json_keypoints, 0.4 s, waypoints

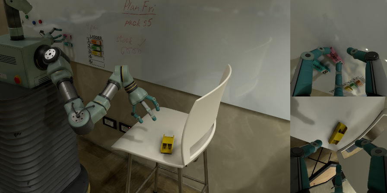R 127 -675 861, 11 -56 -82, 25 -79 57, 95, tips 0 -56 146, 48 28 146, -48 28 146. L 741 404 991, 94 -30 15, -15 2 99, 49, tips 0 33 146, 28 -16 146, -28 -16 147. Base. Camera -886 -1164 1521, 80 41 -44, 46 -89 0
{"right": {"points": [113.9, -607.8, 959.9, 112.7, -629.5, 828.6, 141.5, -720.1, 893.9], "thumb": [0.0, -55.7, 146.3], "index": [48.0, 27.8, 146.3], "middle": [-48.2, 28.1, 146.4]}, "left": {"points": [627.7, 440.5, 972.6, 735.4, 404.8, 1024.9, 746.0, 403.8, 956.3], "thumb": [0.0, 32.9, 146.3], "index": [28.4, -16.1, 146.3], "middle": [-28.3, -16.1, 146.6]}, "base": [0.0, 0.0, 0.000]}

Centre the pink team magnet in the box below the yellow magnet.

{"right": {"points": [113.6, -607.8, 959.8, 112.5, -629.4, 828.4, 141.2, -720.1, 893.8], "thumb": [0.0, -55.5, 146.3], "index": [48.4, 27.9, 146.3], "middle": [-48.5, 28.1, 146.4]}, "left": {"points": [630.8, 440.2, 972.6, 738.5, 404.6, 1024.9, 749.1, 403.4, 956.2], "thumb": [0.0, 33.0, 146.3], "index": [28.5, -16.2, 146.2], "middle": [-28.4, -16.3, 146.6]}, "base": [0.1, 0.0, 0.000]}
